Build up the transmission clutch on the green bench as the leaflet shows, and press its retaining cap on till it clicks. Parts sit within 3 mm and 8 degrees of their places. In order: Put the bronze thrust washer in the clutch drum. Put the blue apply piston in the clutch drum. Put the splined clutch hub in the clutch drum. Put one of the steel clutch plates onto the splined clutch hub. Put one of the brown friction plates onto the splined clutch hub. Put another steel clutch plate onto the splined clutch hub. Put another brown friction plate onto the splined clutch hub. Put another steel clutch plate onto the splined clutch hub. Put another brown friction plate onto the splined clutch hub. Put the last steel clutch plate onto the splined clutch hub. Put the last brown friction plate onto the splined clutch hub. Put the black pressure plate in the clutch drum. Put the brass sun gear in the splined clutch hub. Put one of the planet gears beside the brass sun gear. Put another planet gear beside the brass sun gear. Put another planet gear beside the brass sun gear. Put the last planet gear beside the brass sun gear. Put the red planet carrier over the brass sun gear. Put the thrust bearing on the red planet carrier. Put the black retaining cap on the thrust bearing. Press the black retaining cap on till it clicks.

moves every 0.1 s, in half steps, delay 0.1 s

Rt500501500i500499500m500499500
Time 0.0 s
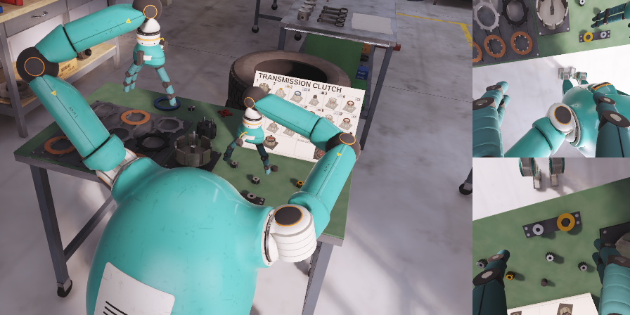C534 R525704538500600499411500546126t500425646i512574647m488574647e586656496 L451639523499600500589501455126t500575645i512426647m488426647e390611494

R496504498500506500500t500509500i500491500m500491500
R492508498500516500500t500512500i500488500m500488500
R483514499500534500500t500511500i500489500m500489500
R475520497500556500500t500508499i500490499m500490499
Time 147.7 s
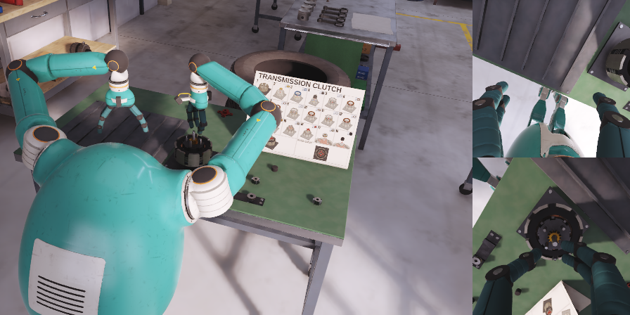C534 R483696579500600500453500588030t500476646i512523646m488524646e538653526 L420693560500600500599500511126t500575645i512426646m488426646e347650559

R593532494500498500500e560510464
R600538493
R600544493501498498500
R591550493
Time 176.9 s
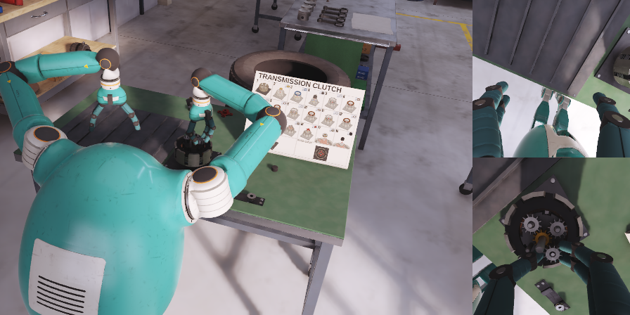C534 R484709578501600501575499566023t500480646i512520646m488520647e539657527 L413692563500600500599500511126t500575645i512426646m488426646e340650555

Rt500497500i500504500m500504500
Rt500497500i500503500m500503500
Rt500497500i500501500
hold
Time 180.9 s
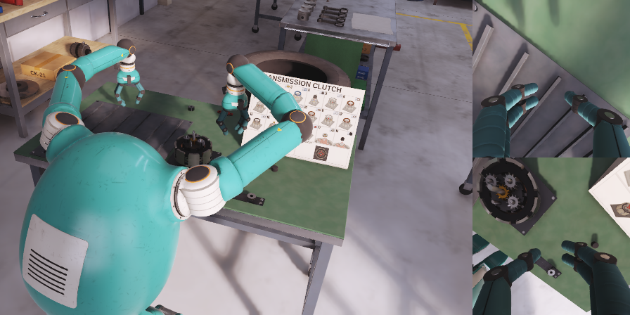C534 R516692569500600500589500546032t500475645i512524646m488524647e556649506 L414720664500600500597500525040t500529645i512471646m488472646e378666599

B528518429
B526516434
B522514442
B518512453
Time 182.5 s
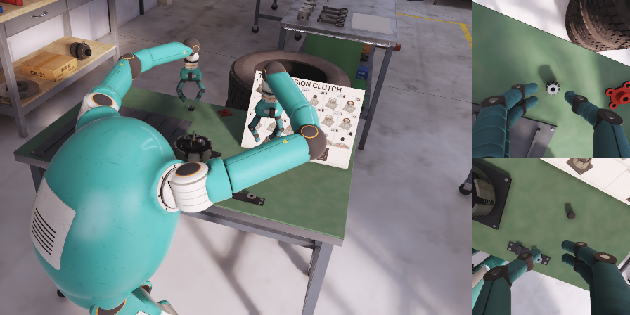C534 R539692561500600500598500521032t500475645i512524646m488524647e561649490 L466723678500600500600500505040t500529645i512471646m488472646e413667626

L505542494500482500500
L503536497500488500500
L501524498
hold
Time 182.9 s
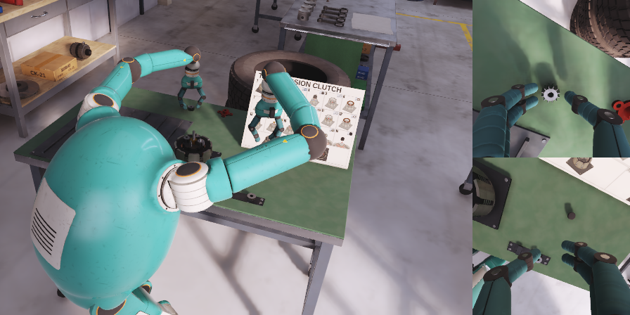C534 R539692561500600500598500521032t500475645i512524646m488524647e561649490 L467730678500600500599500514040t500529645i512471646m488472646e413670626

hold
L500500500
hold
Lt500496500i500503500m500504500
Lt500495500i500504500
Lm500504500
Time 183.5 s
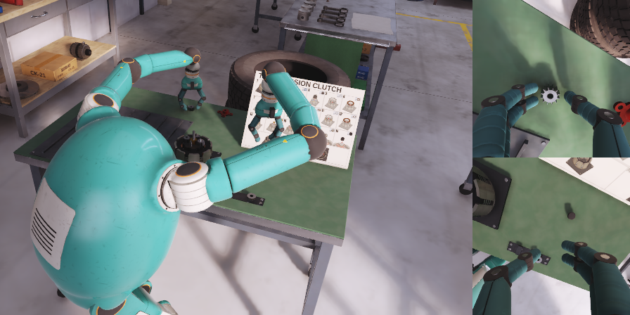C534 R539692561500600500598500521032t500475645i512524646m488524647e561649490 L467731678500600500599500514036t500527645i512473646m488474646e413671626

Lt500495500i500504500m500504500
Lt500495500i500504500m500504500
Li500504500m500504500
Lt500495500i500504500m500504500
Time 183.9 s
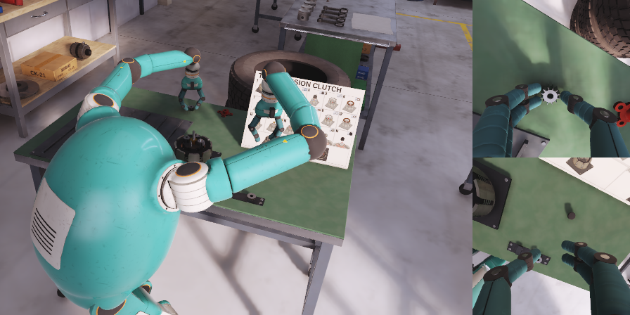C534 R539692561500600500598500521032t500475645i512524646m488524647e561649490 L467731678500600500599500514026t500521645i512478646m488479646e413671626

Lt500495500i500504500m500504500
Lt500501500i500504500m500504500
Lt500498499i500501500m500501500
Lt500493497i500504498m500505498
Lt500487495i500506497m500507497
L500498500t500486495i500508497m500509497
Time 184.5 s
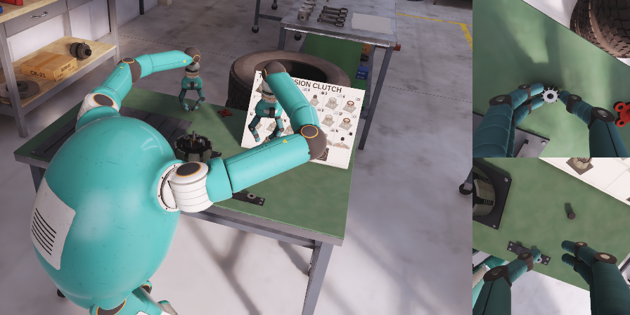C534 R539692561500600500598500521032t500475645i512524646m488524647e561649490 L467730678500600500599500514023t500520645i512480646m488481647e413671626

L500486500
L500468496i500508498
L502448481t500493498i500505499m500507498
L505434460
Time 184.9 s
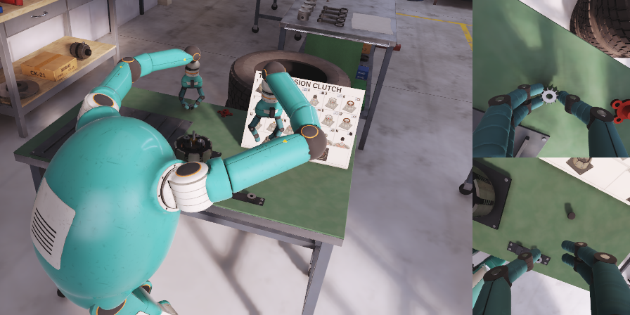C534 R539692561500600500598500521032t500475645i512524646m488524647e561649490 L467726677500600500599500514020t500518645i512480646m488480646e411668626

L506440434
L506456415500498500500
L506466404t500491496i500507498m500508497
L508468400497496501500t500489496i500508498m500509497
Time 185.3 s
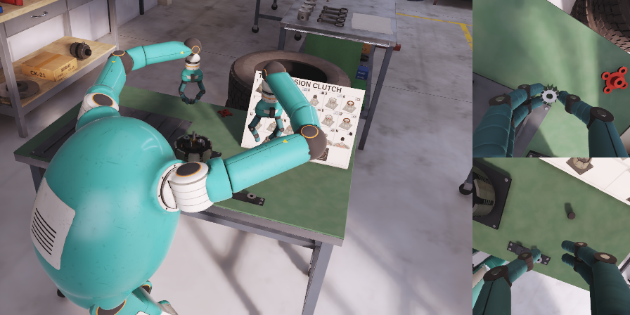C534 R539692561500600500598500521032t500475645i512524646m488524647e561649490 L469715662500600501599500515021t500518645i512480646m488481646e402662626

L511466399t500488496m500510497
L511466399
L509468399497498501500i500509497
L509466399497496501500t500489496
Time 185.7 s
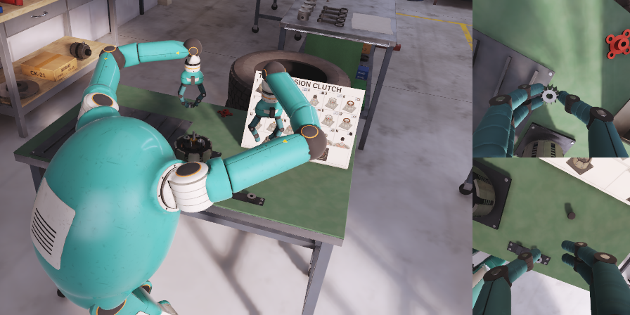C534 R539692561500600500598500521032t500475645i512524646m488524647e561649490 L470708641500600501599500516020t500518645i512480646m488481646e397659625

L509466399498496499500
L509466399498496499500e510480498
L509466399e519478498
L510466397497498501500e527482499
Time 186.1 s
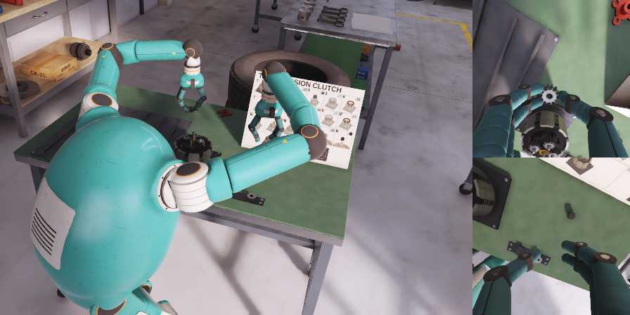C534 R539692561500600500598500521032t500475645i512524646m488524647e561649490 L472701619500600501598500519020t500518645i512480646m488481646e399655625

L511466399497496501500e533484500
L509470399e540482499
L509466399498498499500t500491497i500507498m500508497
L508468400499498497500t500490496i500508498m500510497
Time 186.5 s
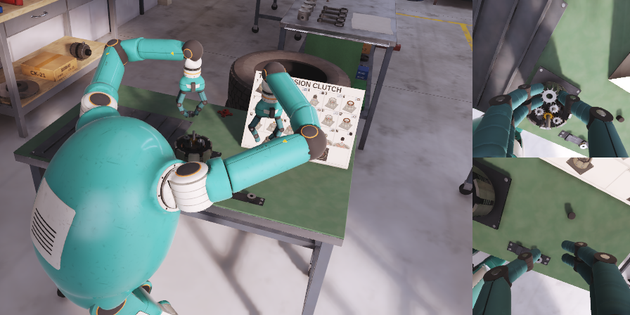C534 R539692561500600500598500521032t500475645i512524646m488524647e561649490 L474694597500600501598500521020t500518645i512480646m488481646e407651624

L508482400t500489496
L507502407497498501500t500491497i500507498m500508498
L507534431t500492497i500506498m500507498
L505558456498498504500t500493497
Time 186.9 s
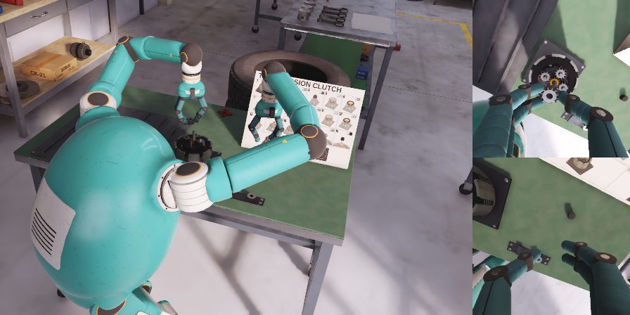C534 R539692561500600500598500521032t500475645i512524646m488524647e561649490 L476692577501600501597499523020t500518645i512480646m488481646e419649623

L502554481t500491497i500507498m500508497
L500536496t500493497i500506498m500507497
L500516500t500492497
L500506500m500507498
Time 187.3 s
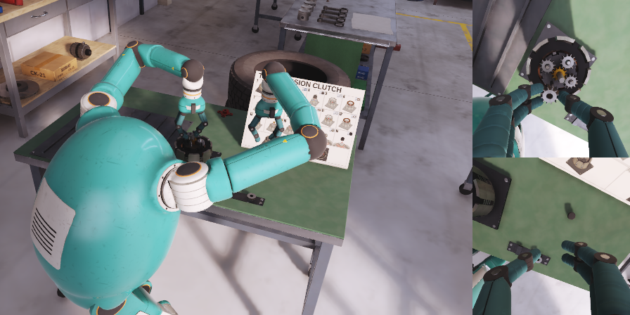C534 R539692561500600500598500521032t500475645i512524646m488524647e561649490 L476702573500600500597500523021t500518645i512480646m488481646e422653623

hold
hold
L503504503502498501500
L505510504
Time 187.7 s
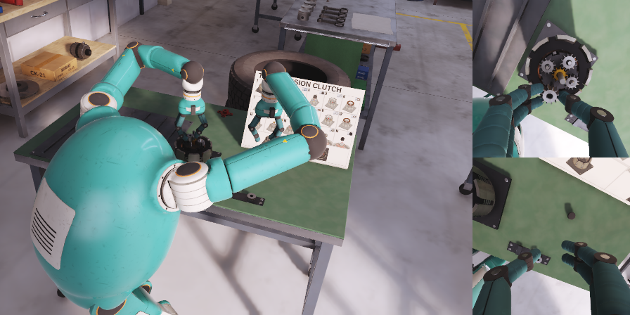C534 R539692561500600500598500521032t500475645i512524646m488524647e561649490 L476702573500600500597500524021t500519645i512481646m488481646e422653623

L505516504502498501500
L503520503
L500518500
L500516500
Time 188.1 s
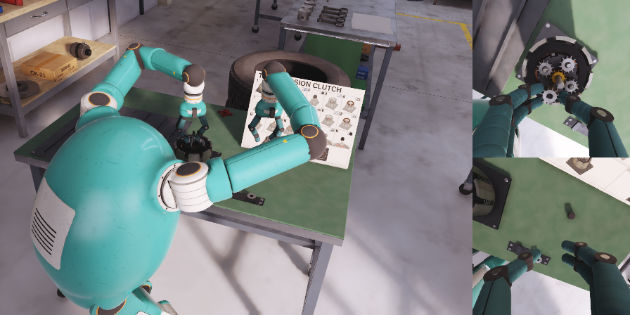C534 R539692561500600500598500521032t500475645i512524646m488524647e561649490 L477705574499600501597501525021t500518645i512480646m488481646e422655624

hold
hold
hold
L500500500t500496499i500503499m500503499
Lt500499500i500501500m500501500
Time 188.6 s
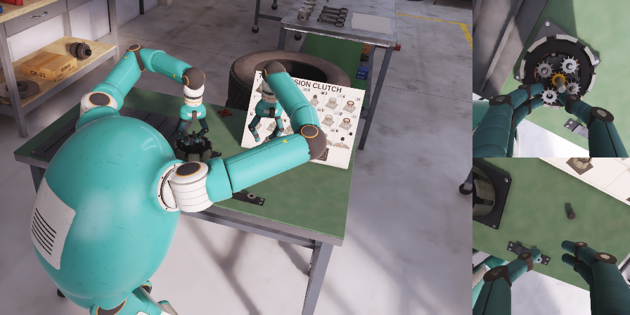C534 R539692561500600500598500521032t500475645i512524646m488524647e561649490 L477707574499600501597500525021t500519645i512480646m488481646e423656624

Lt500502500i500498500m500498500
Lt500503500i500497500m500497500
Lt500503500i500497500m500497500
hold
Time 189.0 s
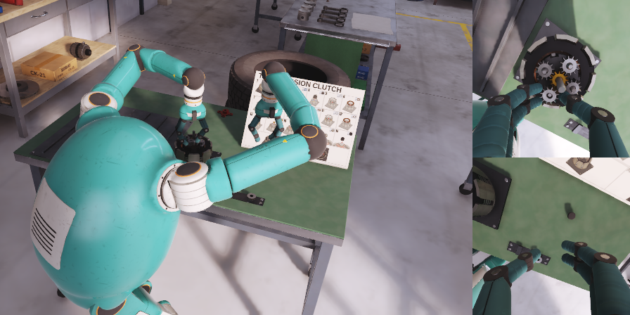C534 R539692561500600500598500521032t500475645i512524646m488524647e561649490 L477707574499600501597500525025t500520645i512478646m488478646e422656624

Lt500503500i500500499m500499500
Li500501500
Lt500503500m500501500
hold
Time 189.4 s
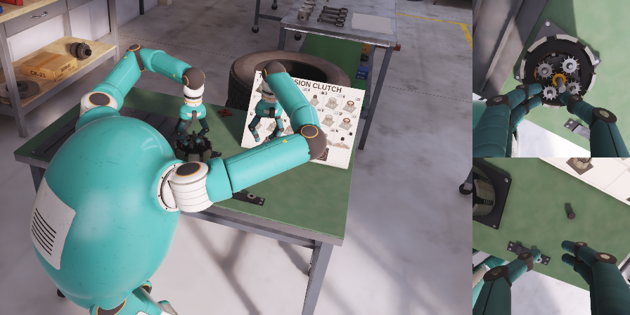C534 R539692561500600500598500521032t500475645i512524646m488524647e561649490 L477707574499600501597500525027t500521645i512478646m488477646e422656624

Lt500503501
hold
hold
L500484500e499486497
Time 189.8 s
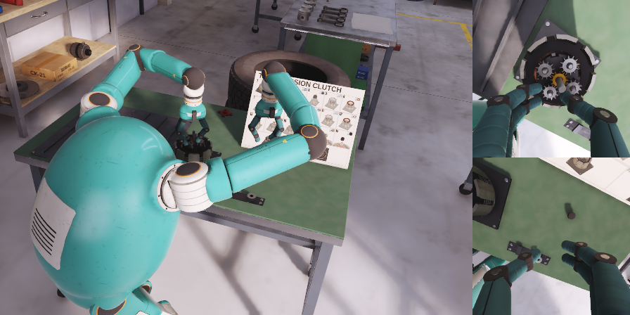C534 R539692561500600500598500521032t500475645i512524646m488524647e561649490 L477707574499600501597500525027t500522645i512478646m488478646e422656624

L499468502t500503501e498476495
L495448511500498500500i500499500m500499500e489472495
L491440524500496500500e475470497
L481458546500492500500
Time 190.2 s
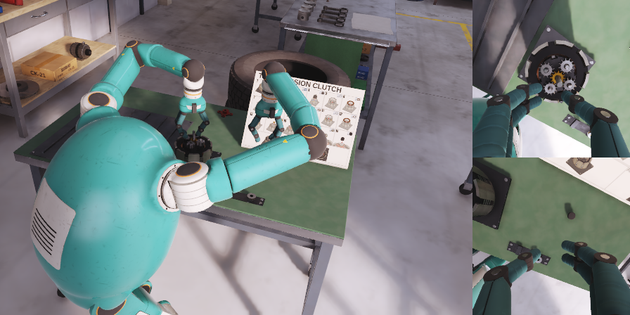C534 R539692561500600500598500521032t500475645i512524646m488524647e561649490 L476697576499600502597500526030t500525646i512478646m488477646e419650623

L471488568500486500500
L465508585500482500500
L462516597500480500500
L461518599500478500500
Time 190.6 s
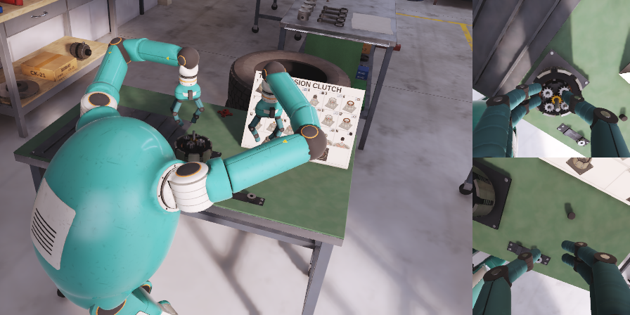C534 R539692561500600500598500521032t500475645i512524646m488524647e561649490 L469697594499600501593500538031t500525646i512477646m488477646e403651624

L460518598502476501500
L460518598503476499500
L461520599501474498500
L459520600500472500500
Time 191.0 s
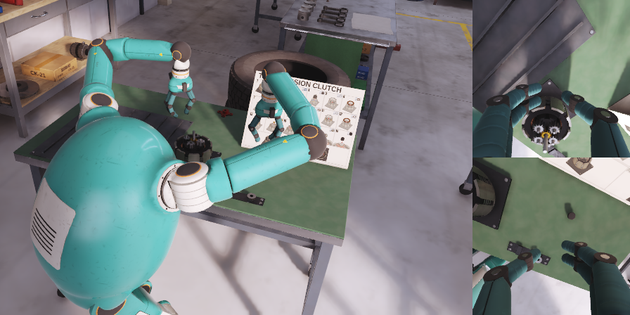C534 R539692561500600500598500521032t500475645i512524646m488524647e561649490 L460701615500600501584500554031t500525646i512477646m488477646e387653622

L459518600502472501500e456496486
L460518598502472501500e466492487
L461518599501472498500e474498490
L461520599501472498500
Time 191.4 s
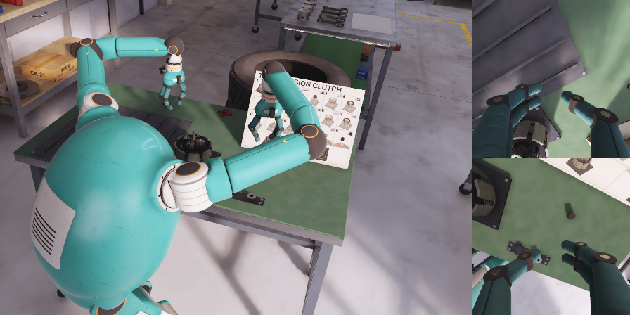C534 R539693561500600500598500521032t500475645i512524646m488524647e561649490 L452705636499600500571500570031t500525646i512477646m488477646e379653620

L460516598503472499500
L460520598502474501500
L460518598500474500500
L460520598500474500500
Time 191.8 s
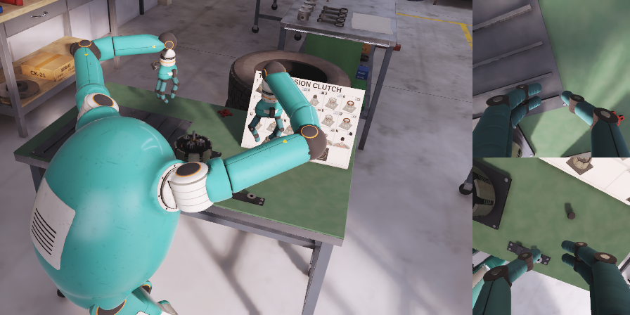C534 R539692561500600500598500521032t500475645i512524646m488524647e561649490 L444709654500600500558500582031t500525646i512477646m488477646e378654620

L461518599502476501500
L461518599502478501500
L461518594501480498500
L464518589503482499500
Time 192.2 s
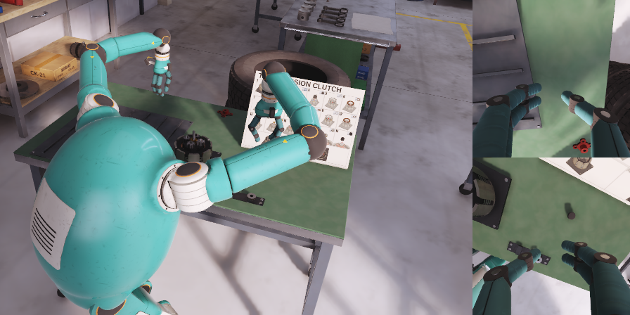C534 R539692561500600500598500521032t500475645i512524646m488524647e561649490 L436712676500600499542501591031t500525646i512477646m488477646e383658622

L468516580502484501500
L478512558502490501500
L488506536502496501500
L496502518502498501500
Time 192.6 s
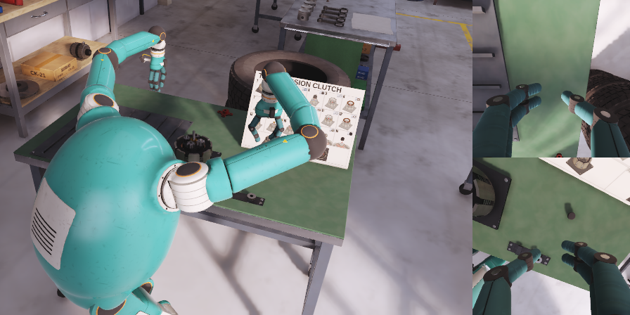C534 R539692561500600500598500521032t500475645i512524646m488524647e561649490 L429715690500600499533501594031t500525646i512477646m488477646e392662625

hold
hold
hold
hold
B503495492
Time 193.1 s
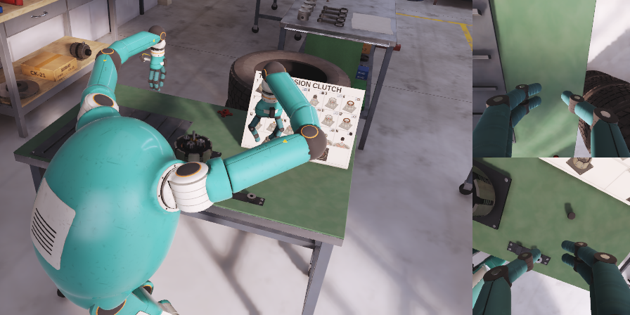C534 R539692561500600500598500521032t500475645i512524646m488524647e561649490 L429716692500600500533500595031t500525646i512477646m488477646e395662625

B507488479
B512479466
L508498497 B515473456
B517469449
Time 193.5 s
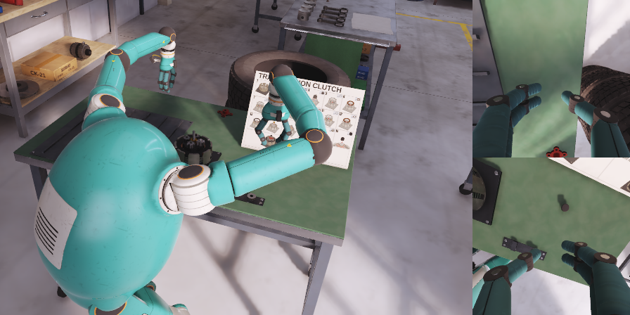C534 R550692552500600500599500514032t500475645i512524646m488524647e569649476 L450716690500600500539500592031t500525646i512477646m488477646e415662626

B517468447
B516471451
B514476459
B510483471
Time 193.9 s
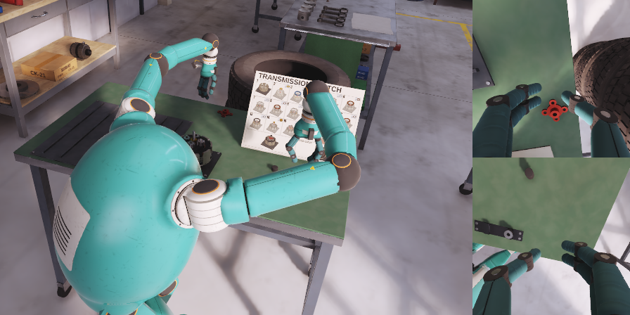C534 R573692528500600501600500499032t500475645i512524646m488524647e579649452 L495715680500600500553500585031t500525646i512477646m488477646e449662622

B505492486
hold
hold
hold
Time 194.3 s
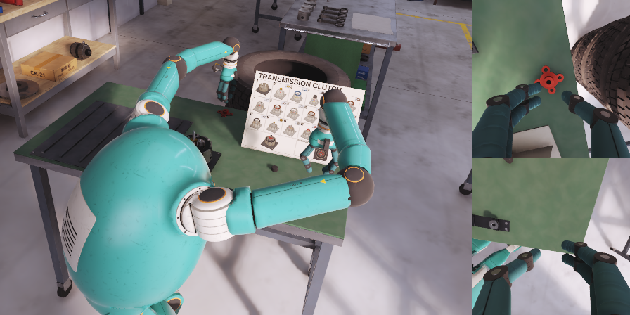C534 R578692522500600500600500495032t500475645i512524646m488524647e580649448 L505715676500600500556500583031t500525646i512477646m488477646e455662621

hold
hold
hold
hold
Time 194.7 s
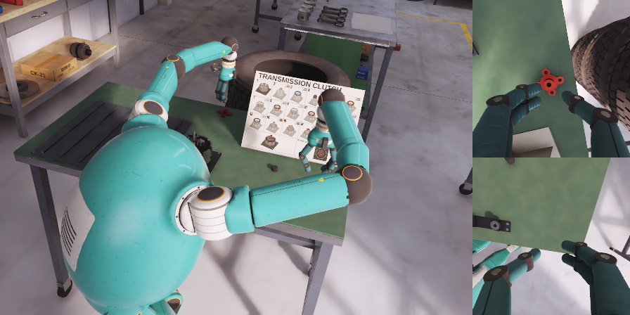C534 R578692522500600500600500495032t500475645i512524646m488524647e580649448 L505715676500600500556500583031t500525646i512477646m488477646e454662621

L501510498t500499499
L502524496t500495498i500503499m500503499
L501542494500502500500t500497500i500503500m500503500
L502552492t500496499
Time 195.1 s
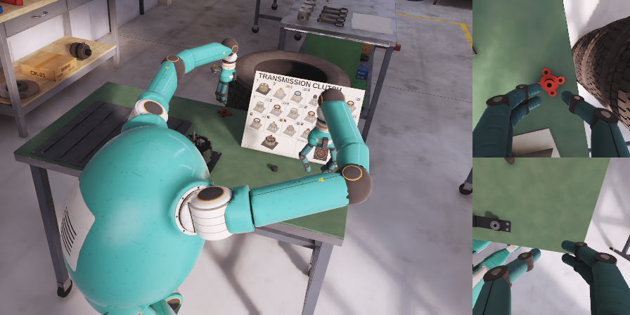C534 R578692522500600500600500495032t500475645i512524646m488524647e580649448 L505719676500600500556500583027t500522645i512478646m488478646e453664622

L501548494t500493498i500505499m500506499
L502536496t500499500i500501500m500501500
L501524498t500502501i500499500m500499500
L500518500i500498501
